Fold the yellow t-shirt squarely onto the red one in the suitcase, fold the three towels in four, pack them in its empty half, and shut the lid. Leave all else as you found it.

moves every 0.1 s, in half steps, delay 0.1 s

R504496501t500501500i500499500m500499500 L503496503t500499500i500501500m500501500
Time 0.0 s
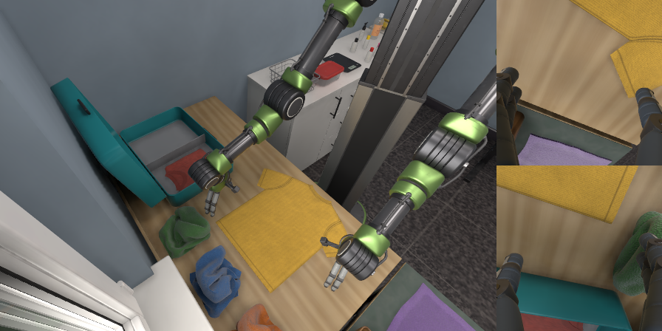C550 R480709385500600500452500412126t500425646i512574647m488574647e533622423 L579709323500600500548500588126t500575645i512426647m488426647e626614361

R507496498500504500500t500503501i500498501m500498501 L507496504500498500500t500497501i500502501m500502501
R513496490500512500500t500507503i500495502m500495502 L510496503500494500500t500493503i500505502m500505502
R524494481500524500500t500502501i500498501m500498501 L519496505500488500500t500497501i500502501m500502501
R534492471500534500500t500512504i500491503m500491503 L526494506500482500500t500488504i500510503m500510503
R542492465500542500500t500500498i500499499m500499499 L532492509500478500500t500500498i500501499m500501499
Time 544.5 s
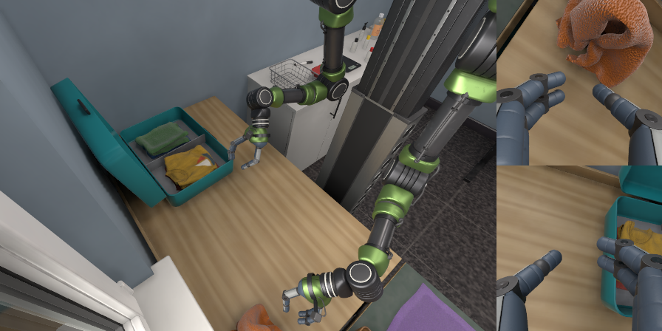C550 R496678405444571457423476560040t500471645i512528646m488528646e589645481 L539708287465589472410475535030t500524646i512477647m488477647e622649368

L485510487520458497500
L485510487521458498500
L485510487521458498500
L485510487521458498500
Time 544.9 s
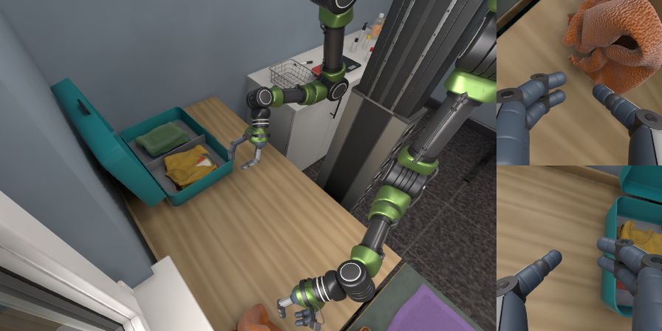C550 R496678405444571457423476560040t500471645i512528646m488528646e589645481 L537710285472593476404474510029t500524646i512477647m488477647e620648365

L485510487520458497500
L485508485520458497500
L485510487520458497500
L485514487520458497500
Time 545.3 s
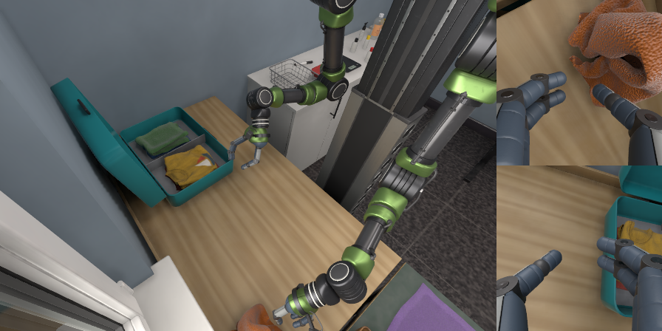C550 R496678405444571457423476560040t500471645i512528646m488528646e589645481 L534712283479596481404476485029t500524646i512477647m488477647e616647362

L485518485520458497500t500499500i500501500m500501500
L487528486520458497500
L489536487518458497500
L491542489514462496500
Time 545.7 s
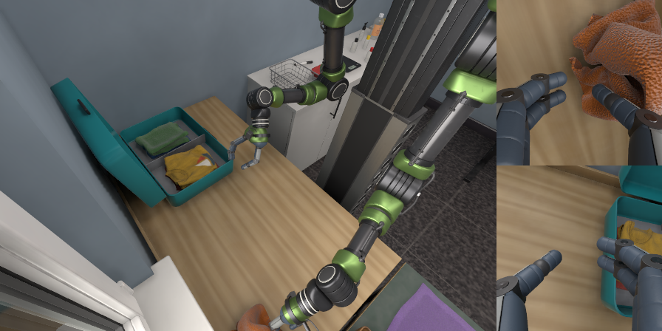C550 R496678405444571457423476560040t500471645i512528646m488528646e589645481 L532716281484598488410481461028t500523646i512478647m488478647e612646358

L492542491509470496500
L495530496507482498500
hold
L500504500
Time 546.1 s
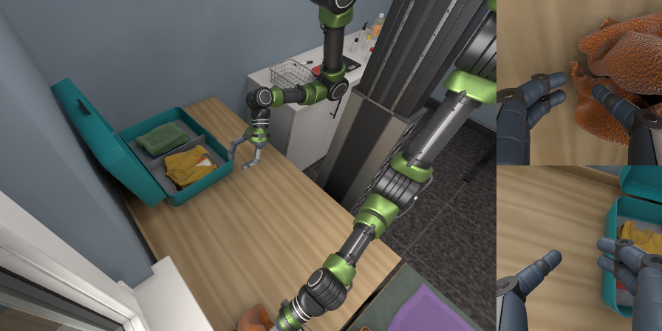C550 R496678405444571457423476560040t500471645i512528646m488528646e589645481 L531722280487599491415484449028t500523646i512478647m488478647e609644355

hold
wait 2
L502502501
L500506500
L500514500
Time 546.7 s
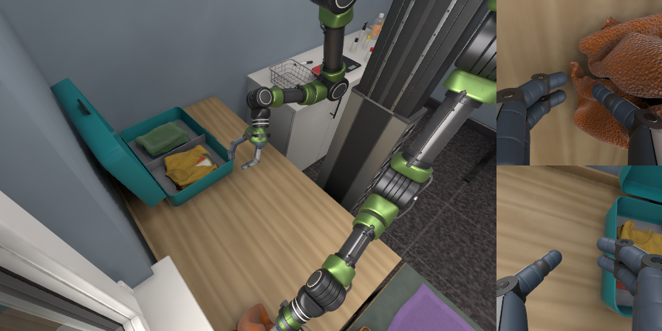C550 R496678405444571457423476560040t500471645i512528646m488528646e589645481 L531722280487599491416484449028t500523646i512478647m488478647e608644355

L499518502
L499522502
L499522502
L498522501
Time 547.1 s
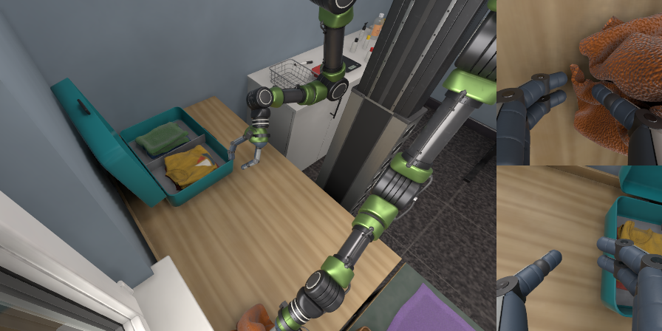C550 R496678405444571457423476560040t500471645i512528646m488528646e589645481 L531725279487599491416484449028t500523646i512478647m488478647e607644354

L498522499
L498518501
L500514500
L499508502
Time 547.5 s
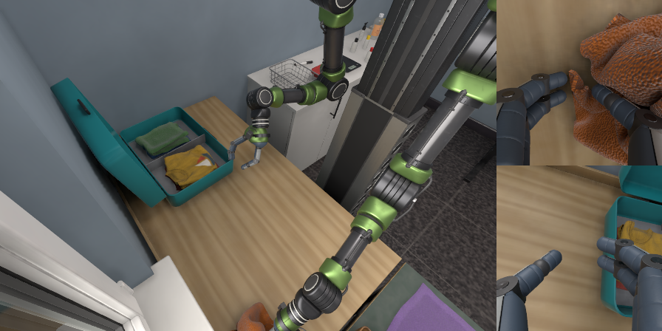C550 R496678405444571457423476560040t500471645i512528646m488528646e589645481 L530729279487599491416484449028t500523646i512478647m488478647e606643352

hold
hold
hold
Lm500499500
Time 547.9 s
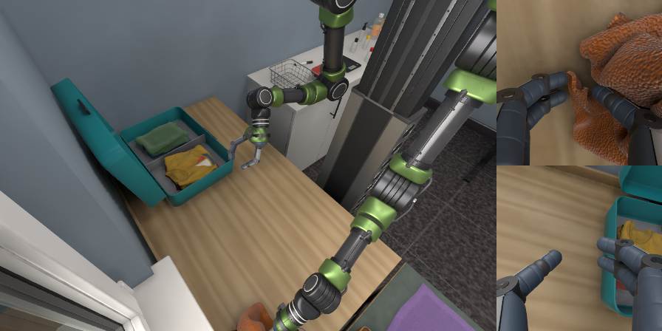C550 R496678405444571457423476560040t500471645i512528646m488528646e589645481 L530729279487599491416484449028t500523646i512478646m488478646e605643352

Li500499500
hold
Lt500498500i500501500m500501500
L501504502501500498500t500491497i500507498m500506498
Lt500482493i500514496m500514496
L501502502501500496500t500472486i500522491m500522492
L502500501503500497500t500472484i500523490m500523490
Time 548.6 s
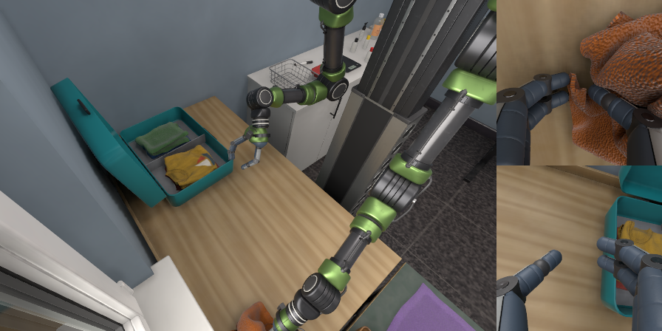C550 R496678405444571457423476560040t500471645i512528646m488528646e589645481 L530730279488599491415485449009t500512642i512486644m488485644e605642352

L502498501504500495500t500479488i500518492m500518492
Lm500517493
L501498502503500497500i500519493m500517493
L501498502503500497500t500479488i500519492
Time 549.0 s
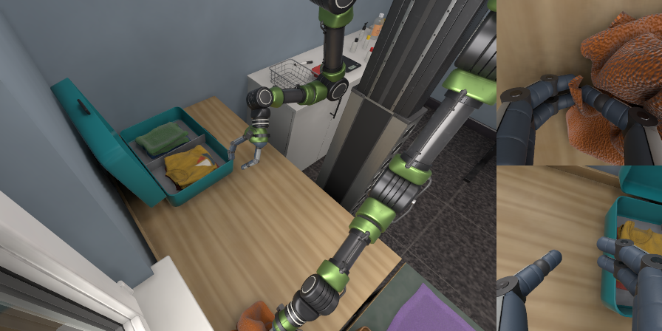C550 R496678405444571457423476560040t500471645i512528646m488528646e589645481 L530730279491599493415488449002t500509640i512489643m488490643e604642351

L501498502503500497500m500517492
L501500502504500495500t500478488i500519491m500518492
hold
L501500502501500496500
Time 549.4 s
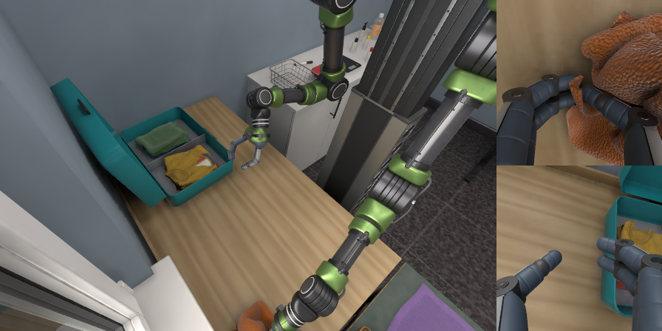C550 R496678405444571457423476560040t500471645i512528646m488528646e589645481 L530730280493600495415491448002t500509641i512490644m488491643e603641350

Lt500477487
L502498501501500498500i500520491
hold
hold
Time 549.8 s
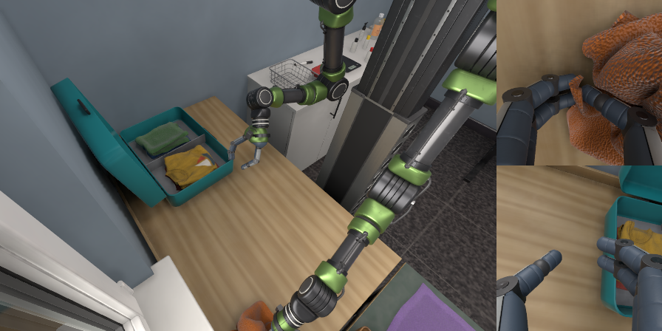C550 R496678405444571457423476560040t500471645i512528646m488528646e589645481 L530730280494600495415492448002t500509641i512489644m488491644e603641350

hold
Lm500519491
L501500502
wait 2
L503488503
L505476506499502502500
L506460508497504503500
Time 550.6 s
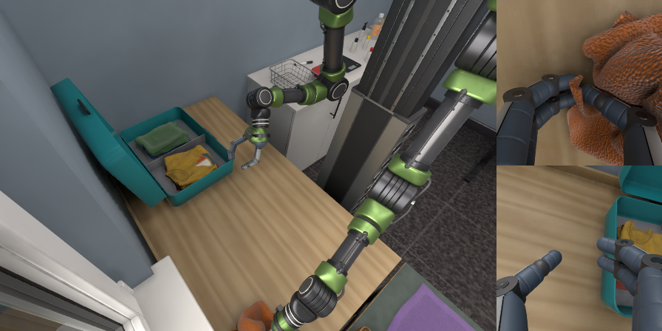C550 R496678405444571457423476560040t500471645i512528646m488528646e589645481 L531729280494600495415492448002t500509641i512490644m488491644e603641350

L507452512496508505500t500476486
L508446515492514506500
L510442515490520507500
L510442515487526509500i500521490
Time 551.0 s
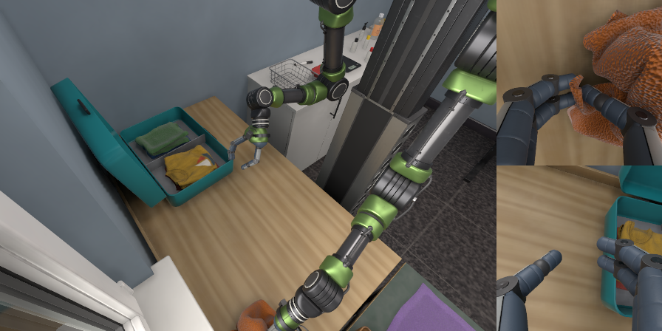C550 R496678405444571457423476560040t500471645i512528646m488528646e589645481 L532721282491599492412488454002t500509641i512489644m488491644e608644356

L510446515489528509500
L510452515489526509500
L509458513491522508500
L506470508
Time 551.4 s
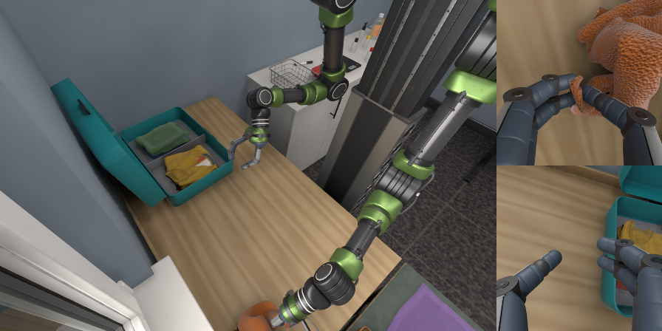C550 R496678405444571457423476560040t500471645i512528646m488528646e589645481 L533713284485598488407481468001t500509641i512490644m488491644e614647361

hold
hold
hold
hold
L501498502
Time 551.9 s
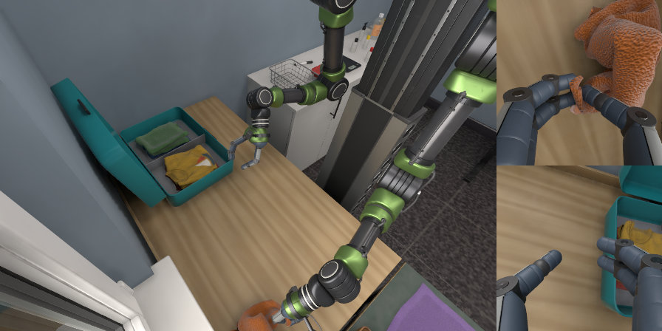C550 R496678405444571457423476560040t500471645i512528646m488528646e589645481 L533711284483598487406480471001t500509641i512490644m488491644e615647361

hold
L501496504498502499500
L502486509496508501500
L501474513491516502500
L501460519487528502500
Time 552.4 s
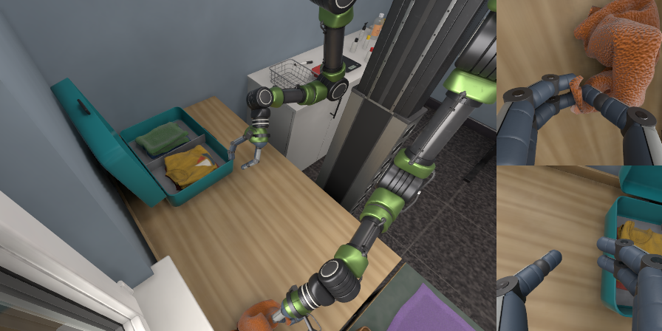C550 R496678405444571457423476560040t500471645i512528646m488528646e589645481 L533710285483598486406480474001t500509641i512490644m488491644e615647362

L500452523484536504500
L501446525482540503500
L500442527482542503500
L502440530482542503500
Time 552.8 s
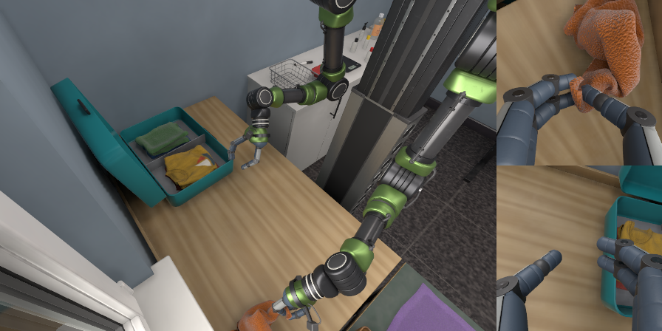C550 R496678405444571457423476560040t500471645i512528646m488528646e589645481 L533702288478596481403477496001t500508641i512490644m488491644e618648365

L500440529482544505500
L499438531480542505500
L499438533479542507500
L498436537479540507500
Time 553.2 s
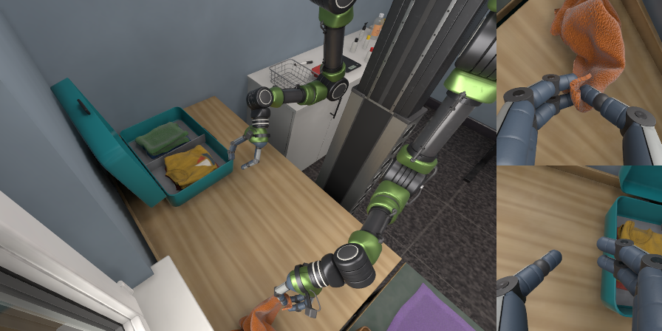C550 R496678405444571457423476560040t500471645i512528646m488528646e589645481 L533692293471593477405476521000t500508641i512490644m488491644e621649368

L495434538479540508500
L495434540476540510500m500519491
L495434540476540512500
L495436540476540512500
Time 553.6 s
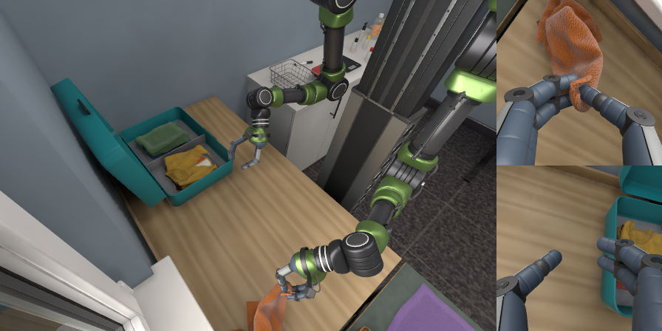C550 R496678405444571457423476560040t500471645i512528646m488528646e589645481 L531682299461588473414475544000t500507641i512491644m488491644e623649372

L495440538478538510500
L494446534481532509500
L496456528485524508500
L497472518i500519490
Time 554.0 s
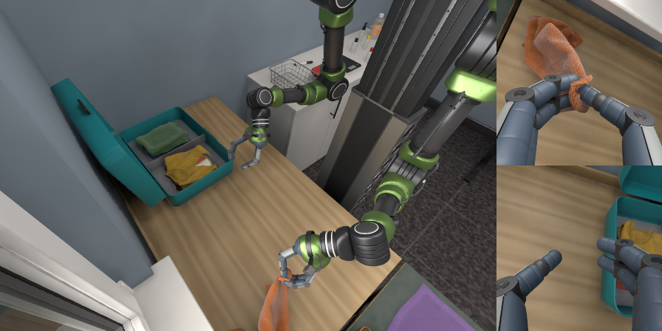C550 R496678405444571457423476560040t500471645i512528646m488528646e589645481 L530673304451582471425477562000t500507641i512492644m488491644e625649374

L499484510
hold
L501498502500502500500
hold
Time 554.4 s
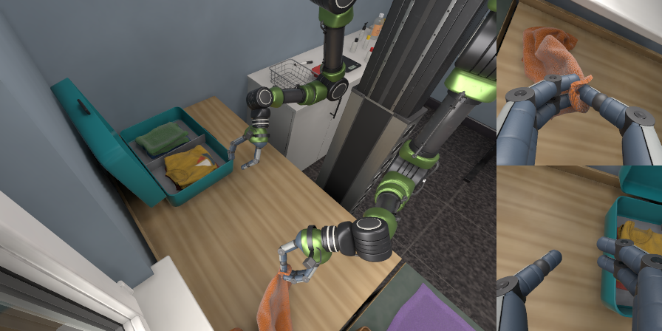C550 R496678405444571457423476560040t500471645i512528646m488528646e589645481 L530671305449581471427477564000t500507641i512492644m488491644e625649374

hold
hold
L504496501
R501488502e500490500 L502488501e500490500
R501474502e500474500 L501472502e500474500
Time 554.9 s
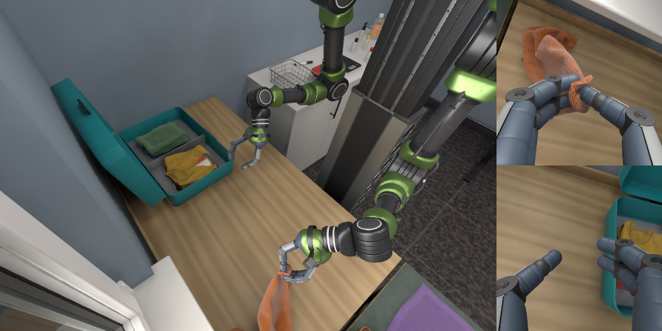C550 R496678405444571457423476560040t500471645i512528646m488528646e589644481 L530671305449581472427477565000t500507641i512492644m488491644e625649374

R502454501e500458500 L501454502e500458500
R502438501e498448499 L501436502e499448498
R502432501e498444499 L501434502e499444498
R501434502e498444499 L502434501e499442498
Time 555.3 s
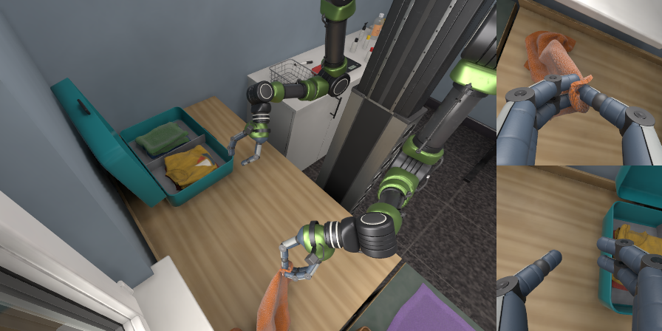C550 R496670405444571457423476560040t500471645i512528646m488528646e589637481 L530663305449581472427477565000t500507641i512492644m488491644e625642374

R501440502e498444499 L502440501e498442499
R501442502e500444500 L502440501e500444500
R502444501e500444500 L501442502e500444500
R502448501e500444500 L501446502e502444501
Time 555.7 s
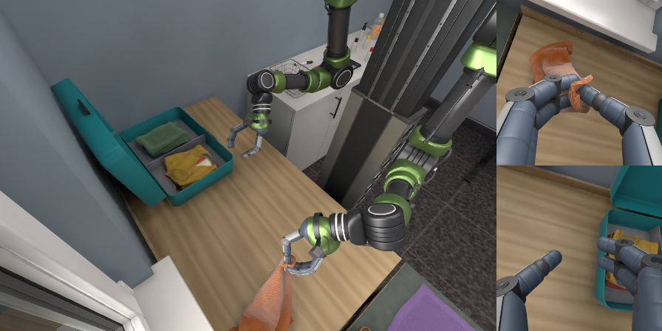C550 R496660405444571457423476560040t500471645i512528646m488528646e589628481 L530653305449581472427477565000t500507641i512492644m488491644e625633373

R502460501e502446501 L501460502e503448503
hold
hold
hold
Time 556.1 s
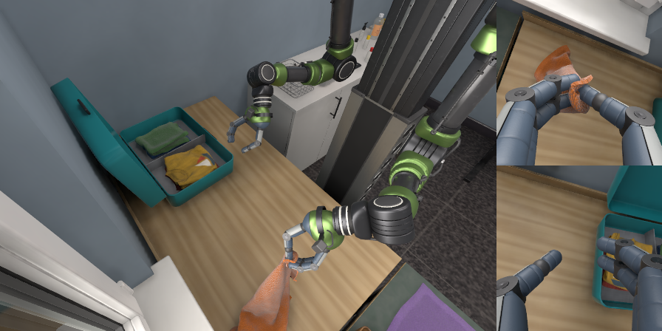C550 R496656405444571457423476559040t500471645i512528646m488528646e589622481 L530649305449581472427477565000t500507641i512492644m488491644e625627374

hold
hold
L501494502
R507504498496496501500 L499484512495506503500
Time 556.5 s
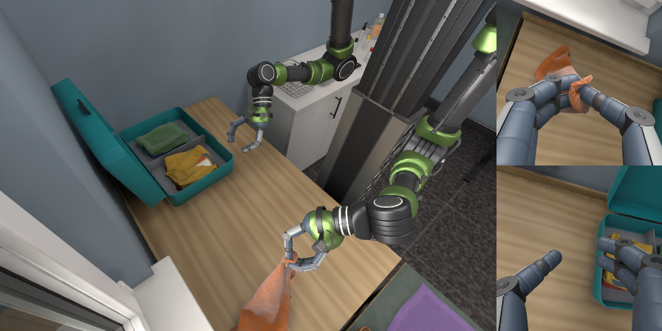C550 R496656405444571457423476560040t500471645i512528646m488528646e589622481 L530649305449581472427477565000t500507641i512492644m488491644e625627374

R513512491489492501500 L496472522491512504500
R518522487482488503500 L493458533483520508500
R522528481476484504500 L489448538477528508500
R524532480472480504500 L485440544474532511500
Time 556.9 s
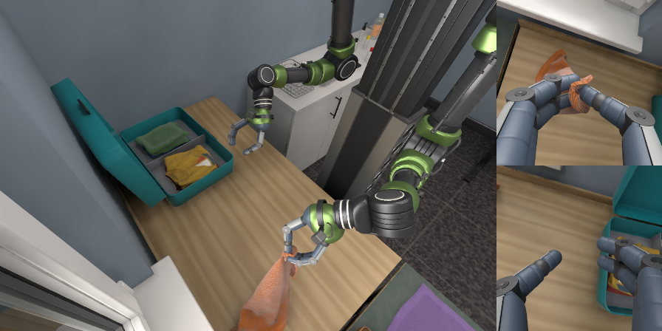C550 R498658403446567449420479557040t500471645i512528646m488528646e591621481 L529643309445578470434480572000t500507641i512492644m488491644e626627375

R524534476469478506500 L484436547472536511500
R526536474467478505500i500499500m500499500 L484434549471536513500t500478487
R526536474467478505500 L484432549472536511500
R526536474467478505500 L484432549472536511500m500519491
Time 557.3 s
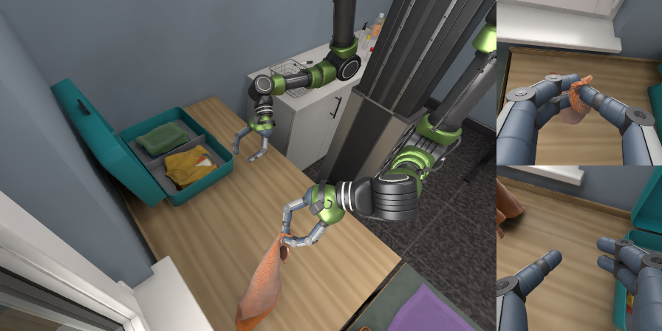C550 R502664398452555432414486550039t500471645i512527646m488527646e593621480 L525633316434570470450489586000t500507641i512493644m488492644e627627376

R526536474467478505500 L484430549471536513500
R526536474468476503500t500504500i500498500m500497500 L484430549474530518500
R528538475468472501500t500500501i500501500m500501500 L483428551479522523500
R528538475469468499500t500501500i500500501m500500501 L483428551484514527500
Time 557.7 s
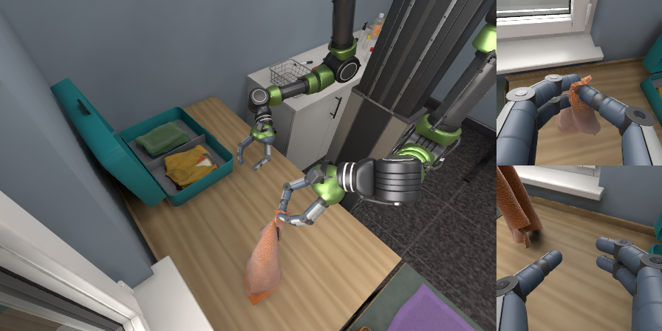C550 R506670394460541418409492540036t500473645i512526646m488526646e590622477 L522622324424560473466499594000t500506641i512493644m488492644e627627376

R526538474469466499500m500501500 L483428551487510530500
R526538474469466499500i500499500m500499500 L484428549491510533500
R526536476471466500500m500499500 L487432546490508535500
R523532478475470499500 L488440542492508529500i500518491
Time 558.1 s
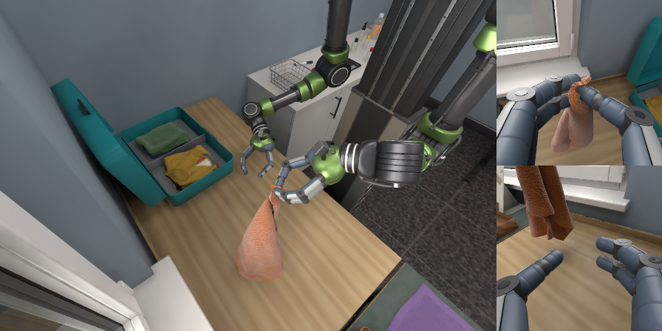C550 R511676389477526406403498524037t500473645i512526647m488526647e580625473 L519611331414545474471500596000t500506641i512493644m488492643e630627379

R520526481480476498500 L489448537493506523500
R514516487 L493462525496504515500
Lt500477486i500518490m500519491
L502492507
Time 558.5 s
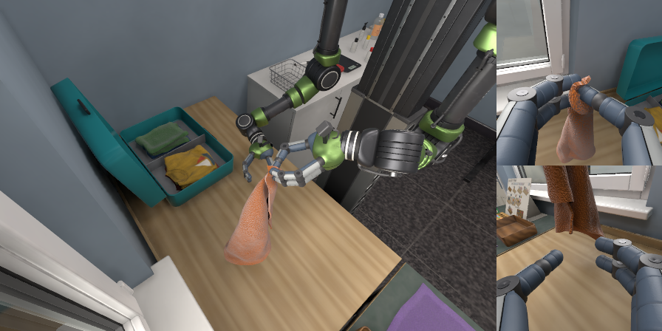C550 R513679386487517402401500514036t500473645i512526646m488526647e573626471 L517604336410535475473500596000t500507641i512494644m488492643e631627380

hold
hold
R502500501
hold
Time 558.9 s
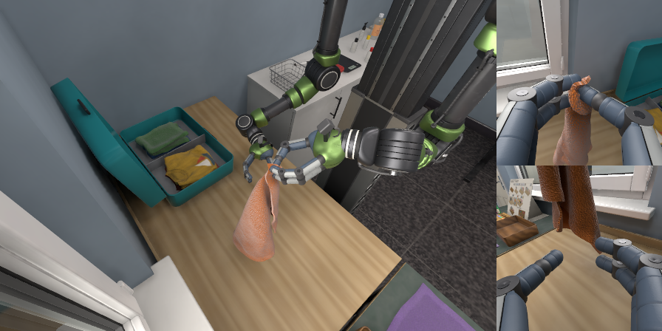C550 R513679386487518402401500513036t500473645i512526646m488526647e573626471 L517604336409534475473500596000t500506641i512494644m488492643e631627380

hold
hold
hold
hold
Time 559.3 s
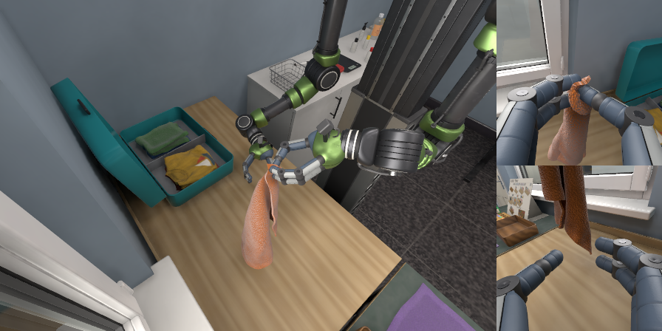C550 R513679386487518402401500514036t500473645i512526646m488526647e573626471 L517604336409534475473500596000t500506641i512494644m488492643e631627380

hold
hold
hold
hold
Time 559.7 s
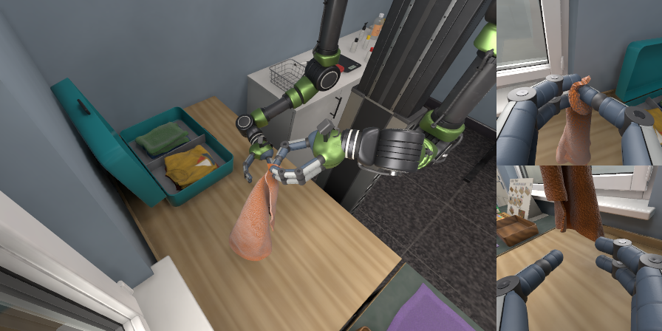C550 R513679386487518402401500514036t500473645i512526646m488526647e573626471 L517604336409534475473500596000t500506641i512494644m488492643e631627380

hold
hold
hold
hold
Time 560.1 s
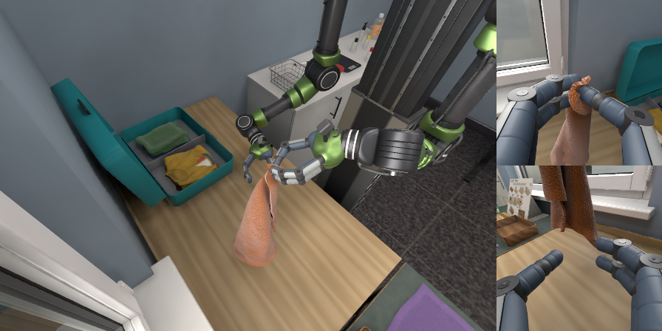C550 R513679386487518402401500514036t500473645i512526646m488526647e573626471 L517604336409534475473500596000t500506641i512494644m488492643e631627380

hold
hold
hold
hold
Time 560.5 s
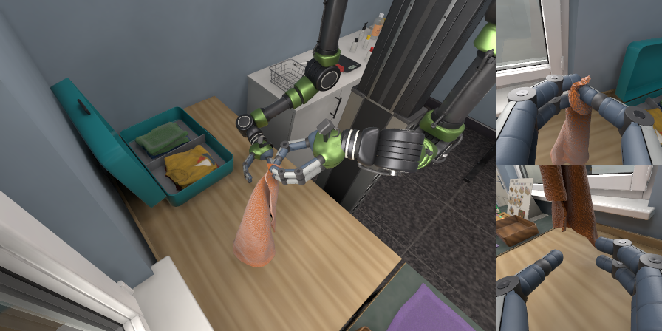C550 R513679386487518402401500514036t500473645i512526646m488526647e573626471 L517604336409534475473500596000t500506641i512494644m488492643e631627380

hold
hold
hold
hold
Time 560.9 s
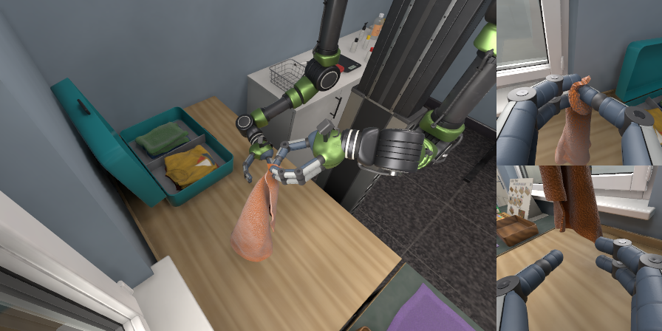C550 R513679386487518402401500514036t500473645i512526646m488526647e573626471 L517604336409534475473500596000t500506641i512494644m488492643e631627380

hold
hold
hold
hold
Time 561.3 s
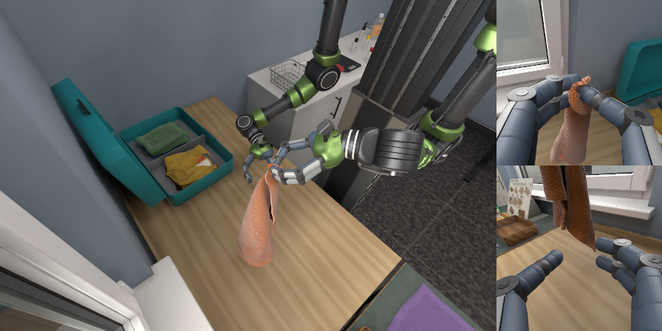C550 R513679386487518402401500514036t500473645i512526646m488526647e573626471 L517604336409534475473500596000t500506641i512494644m488492643e631627380

hold
hold
hold
hold
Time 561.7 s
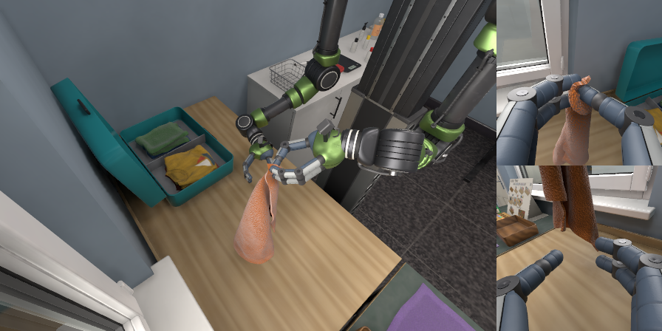C550 R513679386487518402401500514036t500473645i512526646m488526647e573626471 L517604336409534475473500596000t500506641i512494644m488492643e631627380

hold
hold
hold
hold
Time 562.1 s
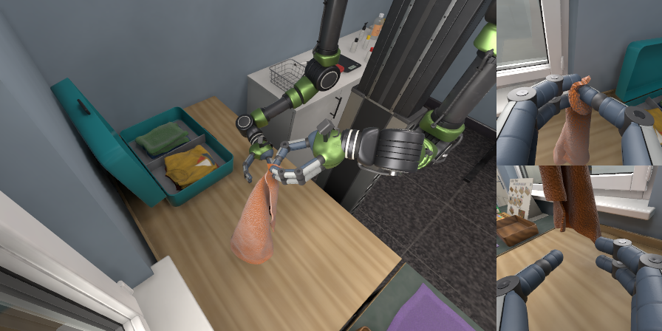C550 R513679386487518402401500514036t500473645i512526646m488526647e573626471 L517604336409534475473500596000t500506641i512494644m488492643e631627380

hold
hold
hold
hold
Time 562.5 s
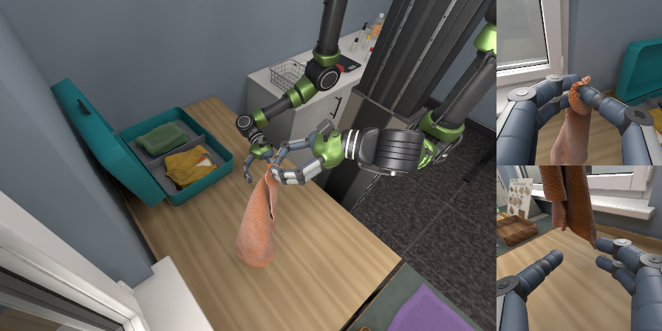C550 R513679386487518402401500514036t500473645i512526646m488526647e573626471 L517604336409534475473500596000t500506641i512494644m488492643e631627380

hold
hold
hold
hold
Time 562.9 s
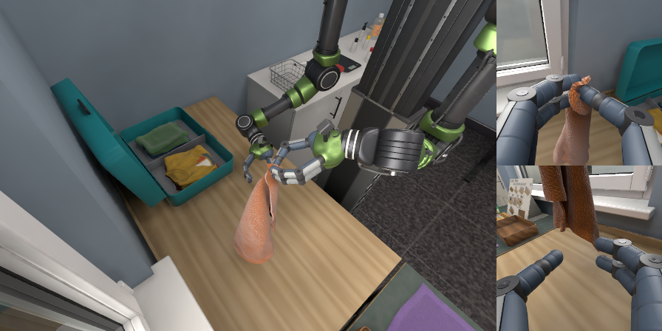C550 R513679386487518402401500514036t500473645i512526646m488526647e573626471 L517604336409534475473500596000t500506641i512494644m488492643e631627380

hold
hold
hold
hold
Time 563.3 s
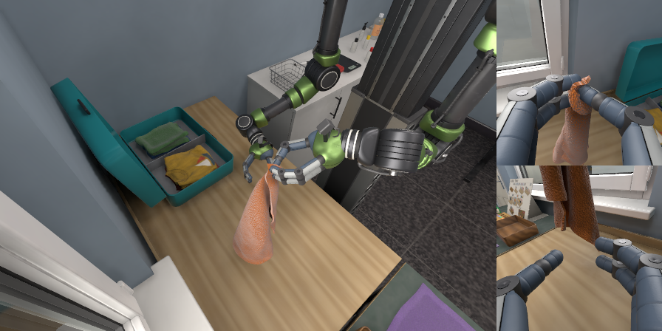C550 R513679386487518402401500514036t500473645i512526646m488526647e573626471 L517604336409534475473500596000t500506641i512494644m488492643e631627380

hold
R505500491m500499500
R509502477498502501500
R514504460496502501500t500504499i500497499m500496499
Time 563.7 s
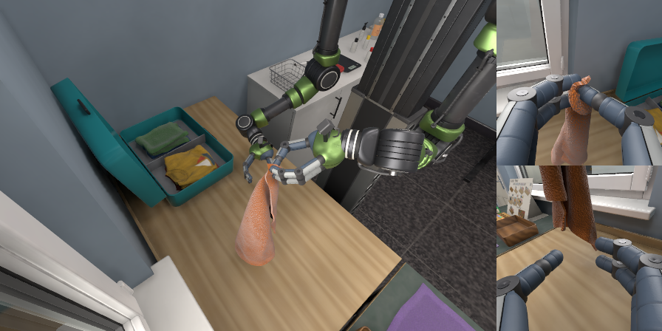C550 R514679385487518402401500514036t500473645i512526646m488526647e573626471 L517604336409534475473500596000t500506641i512494644m488492643e631627380

R517504447496504501500t500502500i500498500m500498500
R518506437496506501500t500506499i500496499m500495499
R519504433496506501500t500501500i500498500m500499500
R520506431496506501500t500505499i500496500m500496499
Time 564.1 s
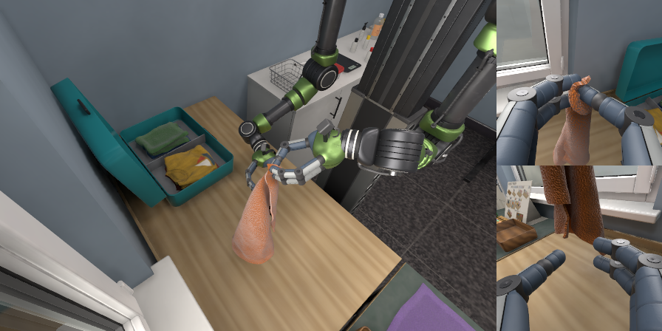C550 R516680376484515402401500516028t500477645i512523646m488522646e570626471 L517604336409534475473500596000t500506641i512494644m488492643e631627380

R520506431494506500500t500500501i500499501m500500501
R520506431493506502500t500504500i500498500m500497500
R521506433496506501500t500499501i500500501m500500501
R517506442496506501500
